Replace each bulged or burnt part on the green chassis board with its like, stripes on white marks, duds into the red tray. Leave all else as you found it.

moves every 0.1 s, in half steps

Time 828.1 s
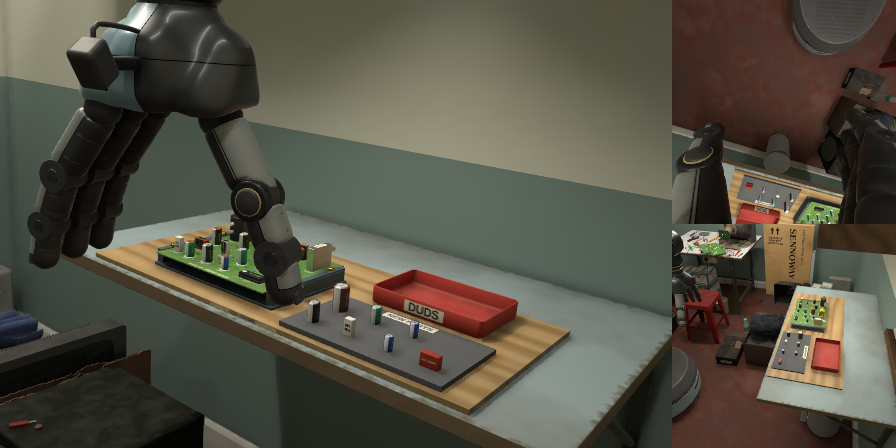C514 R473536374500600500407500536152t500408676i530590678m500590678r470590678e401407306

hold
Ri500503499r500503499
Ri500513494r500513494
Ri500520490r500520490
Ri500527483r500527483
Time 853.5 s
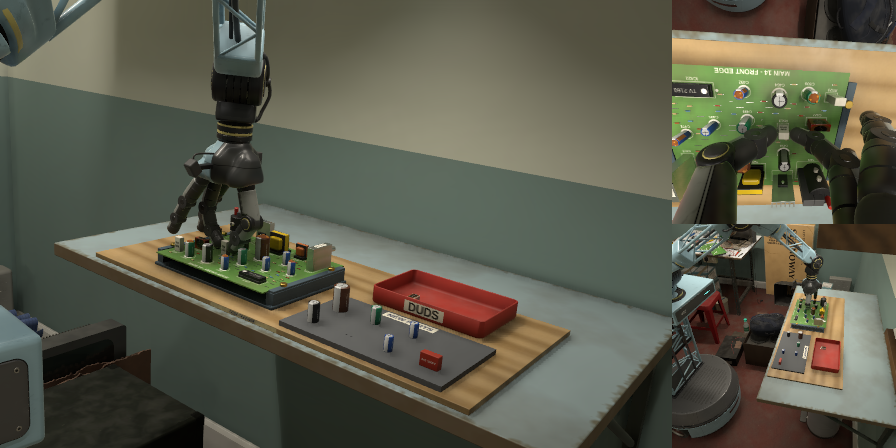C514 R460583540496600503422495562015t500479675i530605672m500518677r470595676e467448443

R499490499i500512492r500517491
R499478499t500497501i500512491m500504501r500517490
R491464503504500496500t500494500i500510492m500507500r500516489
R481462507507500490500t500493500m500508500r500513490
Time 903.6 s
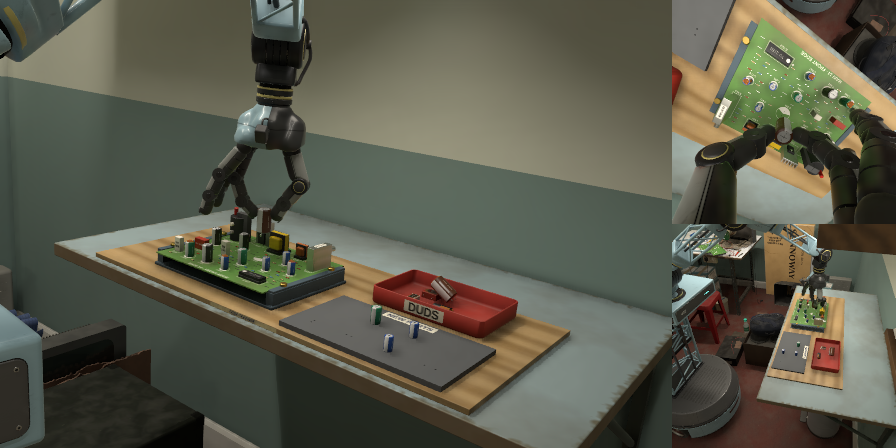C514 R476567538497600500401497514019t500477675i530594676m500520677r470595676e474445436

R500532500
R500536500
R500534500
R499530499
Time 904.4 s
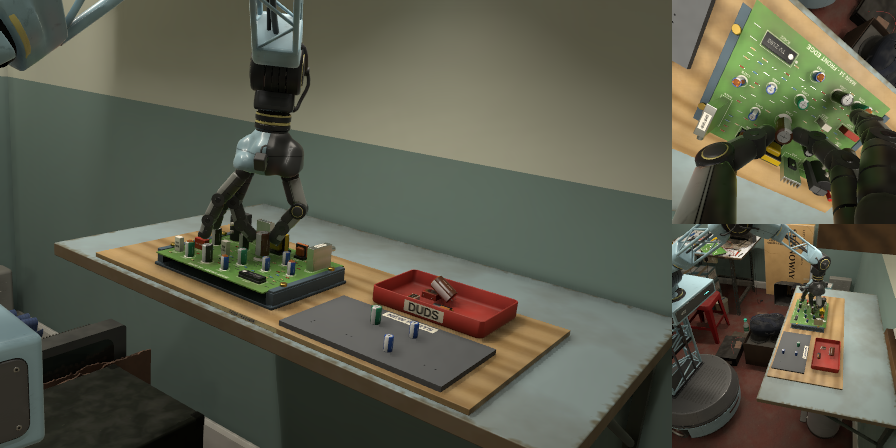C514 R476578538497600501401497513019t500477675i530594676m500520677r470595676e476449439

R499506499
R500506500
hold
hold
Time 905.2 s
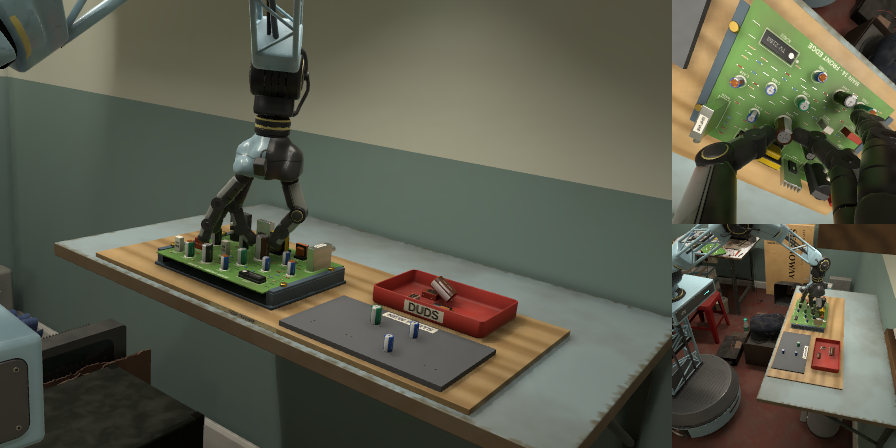C514 R476580538497600501401497513018t500478675i530595676m500519677r470596676e476450439

R500522497t500522491i500501500m500467485r500499500
R500522497i500499500
hold
R500520500497500500500m500467484
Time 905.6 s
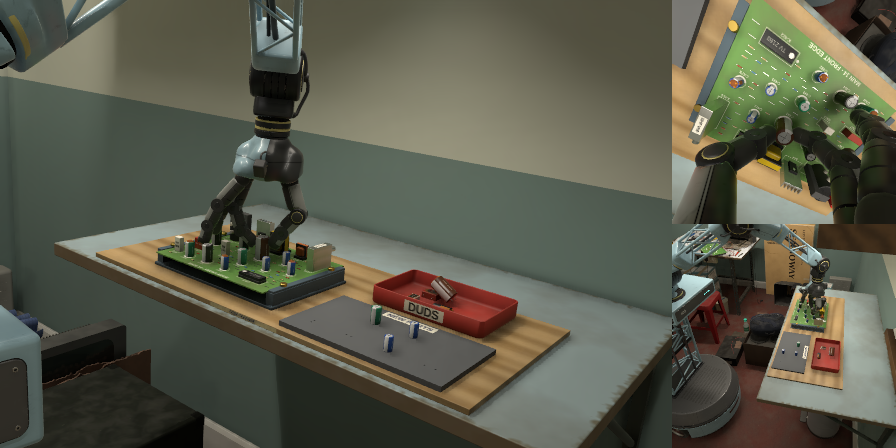C514 R476580538497600502401497513017t500479674i530594676m500520677r470595676e476450439

hold
hold
R499512499
R499506499
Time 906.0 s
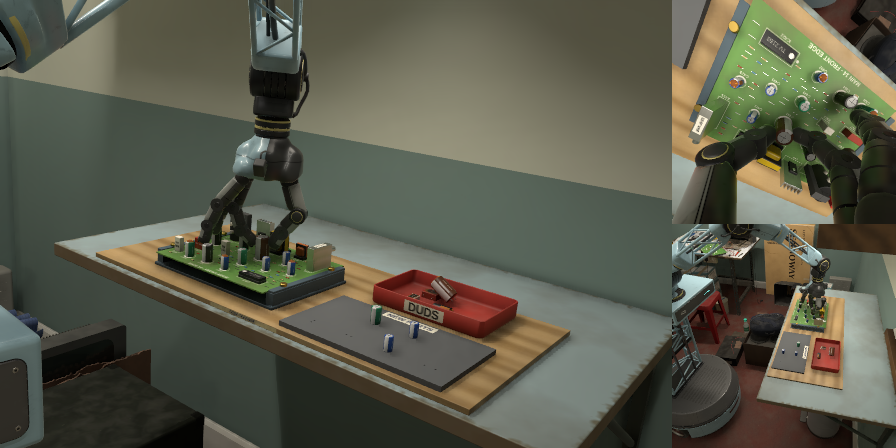C514 R476580538497600501401497513017t500479674i530594676m500519676r470595676e476450440

R500500500
R501496499
R501496499
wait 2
R500498500t500511496m500482493
R500500500t500500499m500499500
Rt500499500m500501500
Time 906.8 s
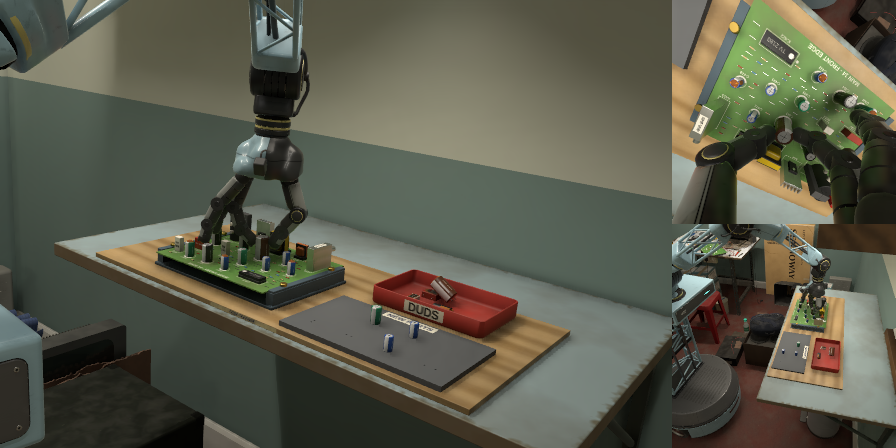C514 R476580538497600500401497513021t500477675i530594676m500521677r470595676e476450440

hold
Rt500499500
Ri500502499m500501500r500502499
Rt500497500m500503500
Rt500496500
Rt500498500i500503499r500503499
R499494499t500498500i500515492m500502500r500513493
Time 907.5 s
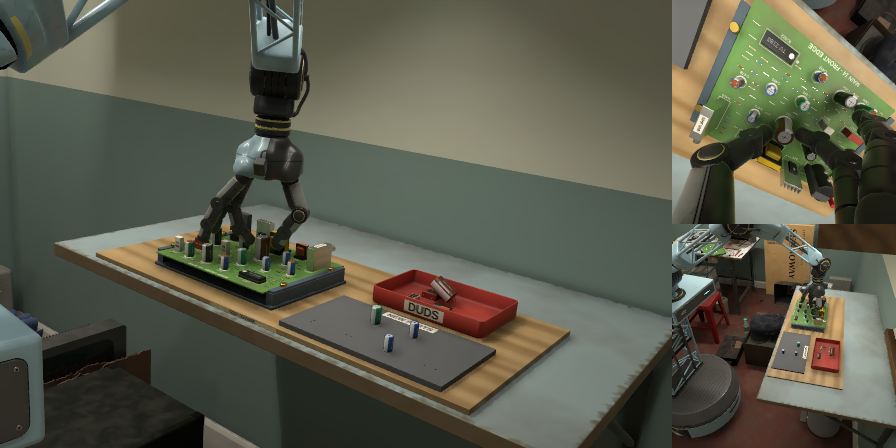C514 R476580538497600500401497513028t500473675i530598674m500525677r470598674e476450440

R499484499i500520489r500517490
R501470496503498500500t500502501i500524484m500498501r500524484
R507460490504496499500t500503501m500497501
R519464476508492500500t500504501m500496501r500510492
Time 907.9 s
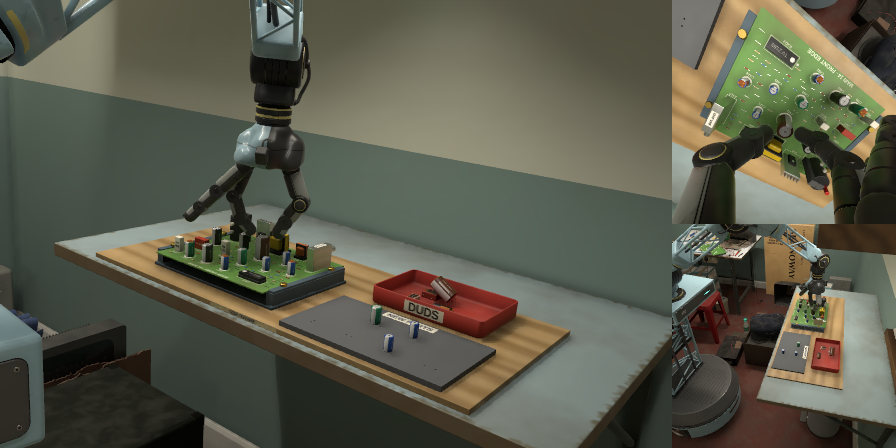C514 R477574537498600502401498511026t500474676i530623658m500524678r470623658e475446437

R530476457517486500500t500503499i500502498m500495498r500502498
R541490444524480502500t500510497i500498502m500484495r500497502
R543494438525478503500t500501500i500501499m500499500r500503497
R539498443523480503500
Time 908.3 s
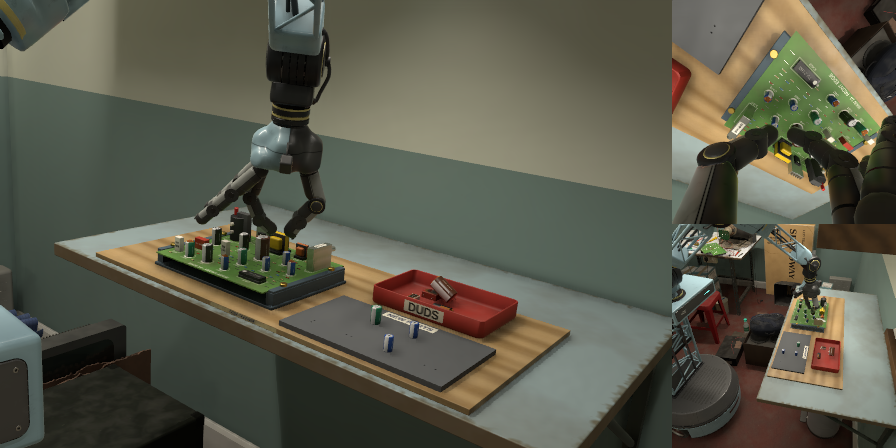C514 R485572527495598517400496498013t500479675i530624658m500516677r470620661e482438422

R535500452520482503500i500501499r500505496
R525500462516486502500r500505496
R520500475511490503500i500502498r500503497
R510500485507494502500
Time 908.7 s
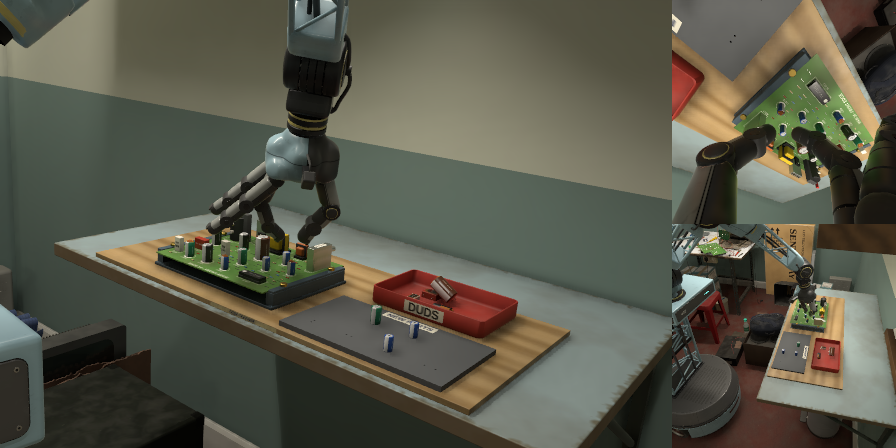C514 R490571520492596526401495488020t500477676i530623658m500520678r470623658e489436410

R506500492
Rr500503497
hold
hold
hold
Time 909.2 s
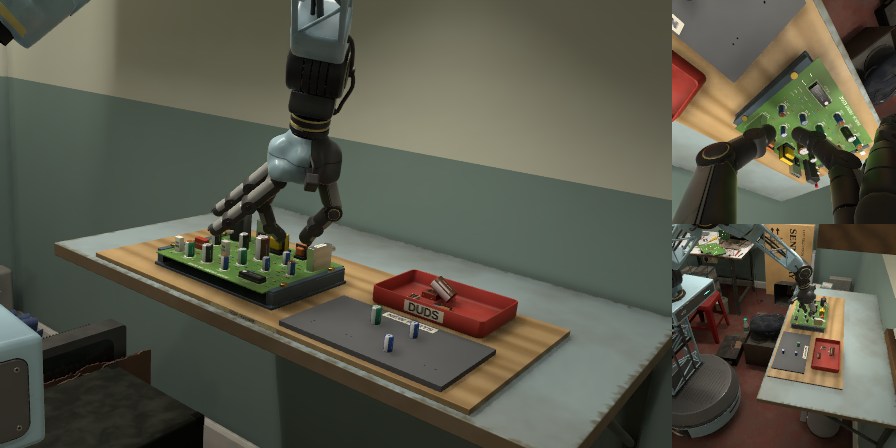C514 R490572520492596527401495487020t500477676i530623659m500520678r470622659e490436409

hold
R503512500
R503524500
R503538500
R501542499
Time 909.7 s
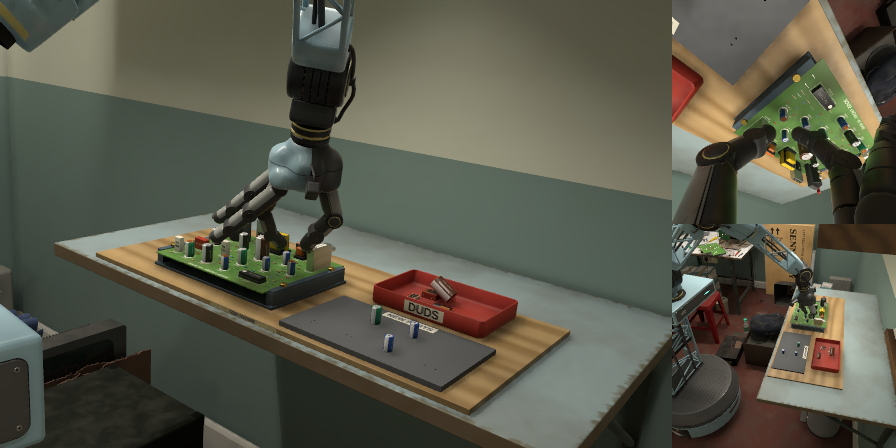C514 R490576520492596527401495487020t500477676i530623659m500520678r470622659e491438410

R501542499
R500534500t500502500i500502498m500499500r500503497
R499524499t500505500m500495500
R499516499
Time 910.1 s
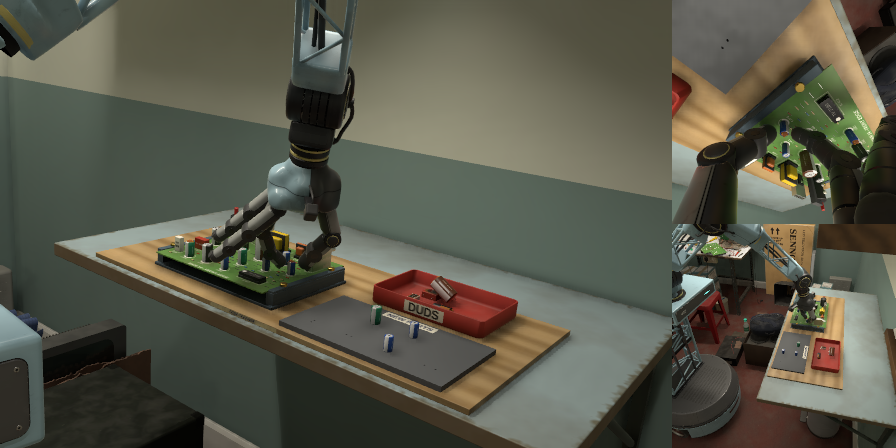C514 R490583520492596527401495487017t500479676i530622659m500519678r470622660e493441413

R500508500t500505500m500495500r500503497
Rt500505500m500495500
Rt500505500m500501500
Rt500503499i500502498m500493498
R500496500t500511495i500499501m500480491r500501499
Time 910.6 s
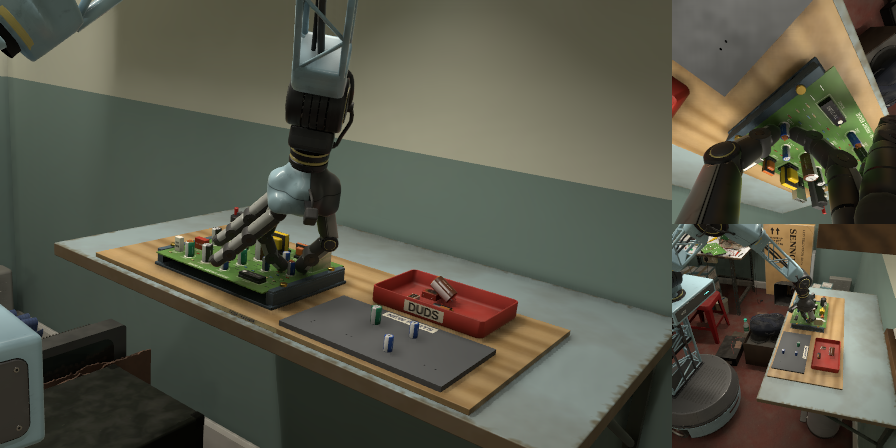C514 R491584520492596527401495488009t500484676i530622660m500516678r470621661e493442414

R500492500t500518491i500496504m500468484r500497503
R500488500t500521489i500493506m500466481r500493505
R500488500t500521490i500491507m500466482r500492506
R500494500t500521490i500492506r500492506
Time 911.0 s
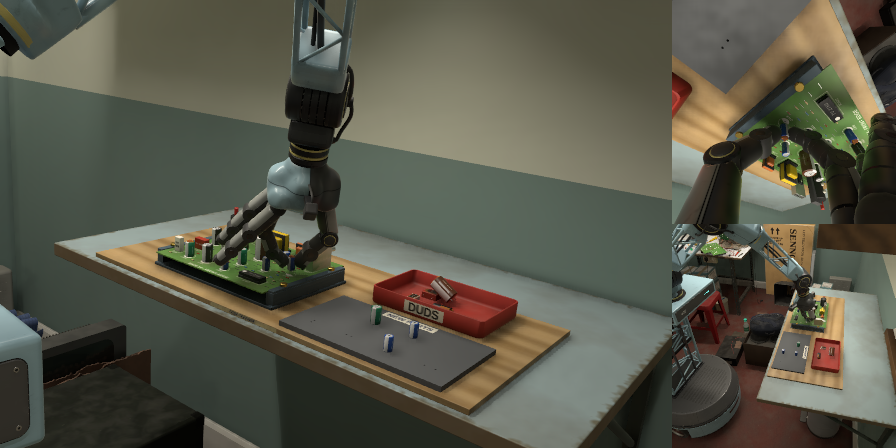C514 R490582520492596527401495487006t500485675i530614666m500514678r470613667e492441413

Ri500494504r500492505
Rr500494504
Ri500496502
Ri500495503r500496502
R501492499t500517492i500494504m500472486r500497502
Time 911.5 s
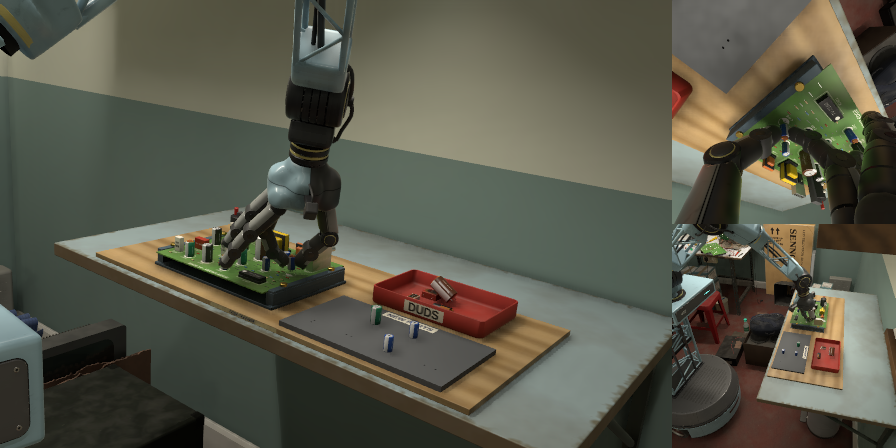C514 R490582520492596527401495487006t500485675i530606671m500515678r470604672e493441413

R504480499t500514494i500494504m500476489r500497502
R514470495t500512495i500496502m500479491r500497501
R530466491500500503500t500510496i500500499m500481492r500499500
R550470485i500501499m500482493r500499500
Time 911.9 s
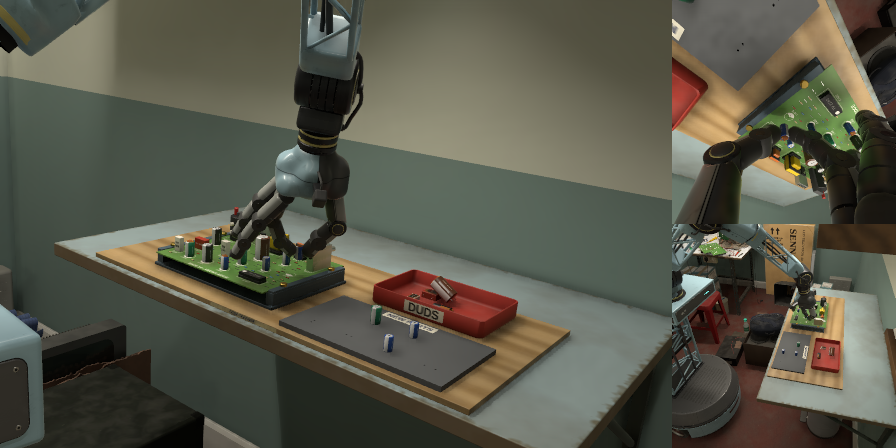C514 R495576518491596527401495488007t500484675i530601674m500515678r470602673e493439409

R568480481500498503500t500509496i500498501m500483493r500497501
R575490480500498503500t500509497i500495502m500484494r500496502
R580500479499498504500t500508497i500496502m500485494r500496502
R578504477i500497501r500496502
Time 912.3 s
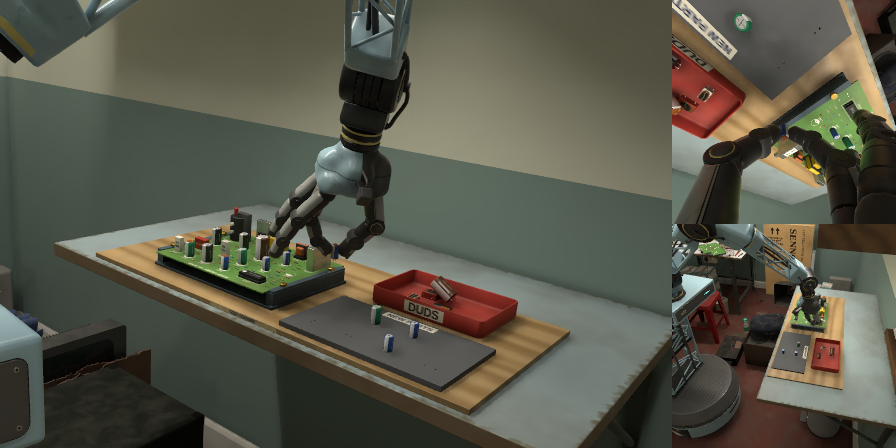C514 R510574514489596526401492486007t500484676i530598675m500515678r470598675e501442402

R578508477500500503500i500497501m500486494
R578510477500500503500
R580512476t500508497
R578512477500500503500r500499500
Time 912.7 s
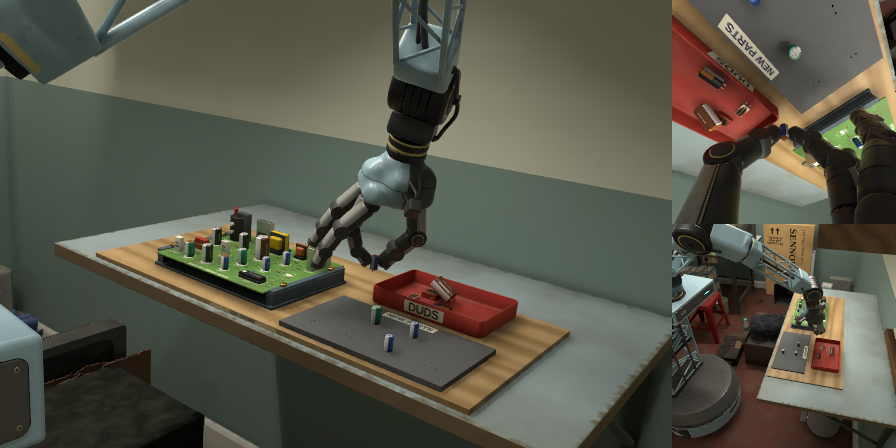C514 R526576510487596526401491486007t500484676i530595676m500515678r470595676e509449397

R578510477
R580510479501500501500
R580512479501498501500
R578512477500498503500
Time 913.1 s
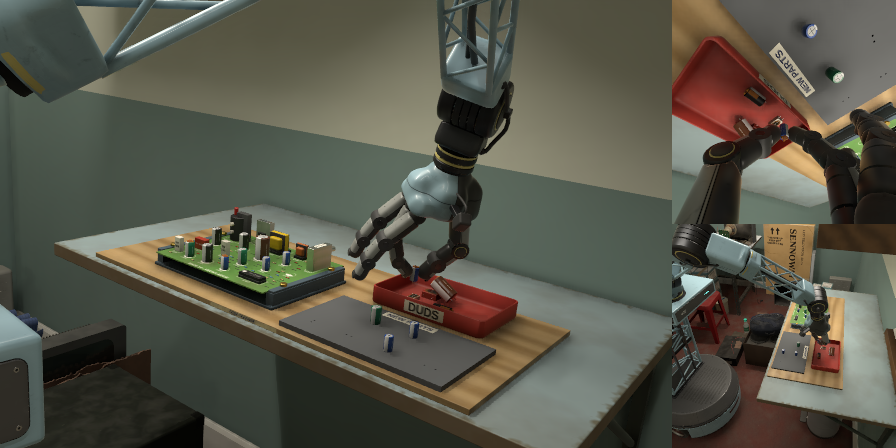C514 R542578506485595526402489485007t500484676i530595676m500515678r470594676e516456392

R578512477
R574510479499500501500
R567510480
R557508484501500501500
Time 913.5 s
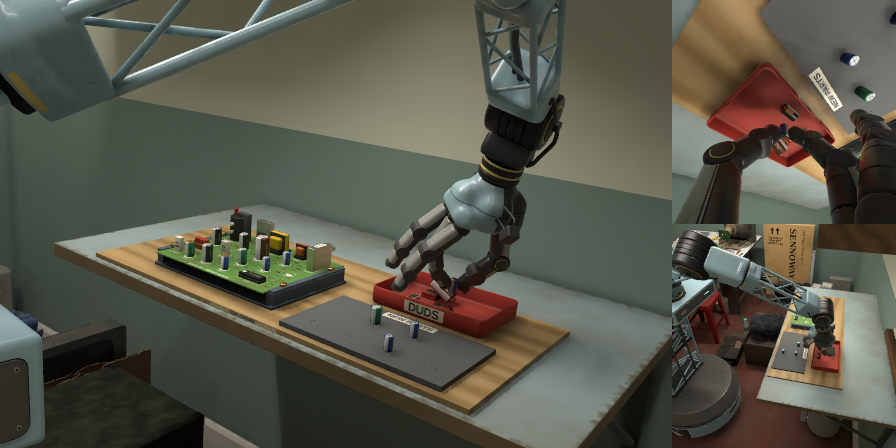C514 R556581501484595525402487485007t500484676i530595676m500515678r470594676e521464390

R544506488501500501500
R528504492
hold
hold
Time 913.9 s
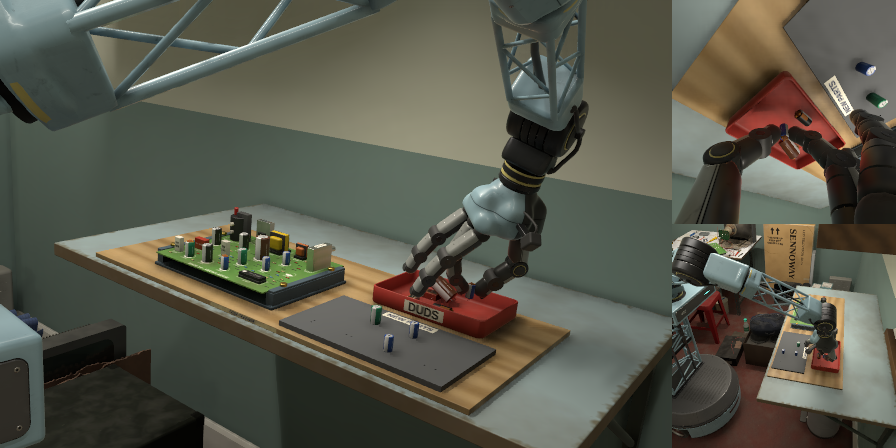C514 R561581500483595526402486485007t500484676i530595676m500515678r470594676e524468389

hold
R504510499
R507520496
R507528496
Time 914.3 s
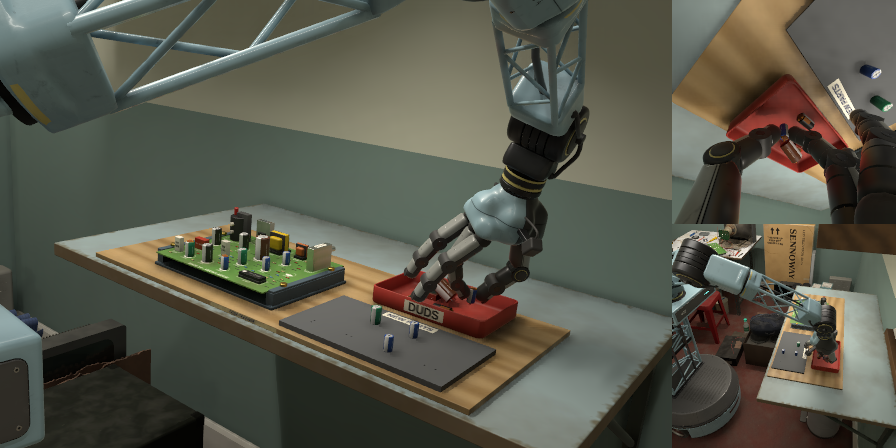C514 R562584500483595526402487485007t500484676i530595676m500515678r470594676e524469389

R503528497t500506498m500490496
R500522500t500502499m500496499
R500516500t500499500m500501500
hold
